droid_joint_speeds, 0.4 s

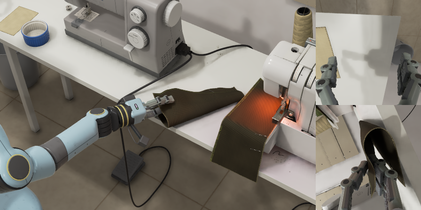R joints -17 41 92 116 27 -139, 470 -572 793, 89 -42 -17, 0 38 -93, 2. L joints 27 0 91 0 -115 0, 501 241 787, 0 0 -100, 0 100 0, 104. Torso joints 408. Camera -373 -1149 1935, 53 39 -75, 57 -82 -3

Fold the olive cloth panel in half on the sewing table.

[-0.02, -0.08, 0.01, -0.30, -0.15, 0.03, 1.00, 0.00, 0.00, 0.00, 0.00, 0.00, 0.00, 0.00, 0.000]
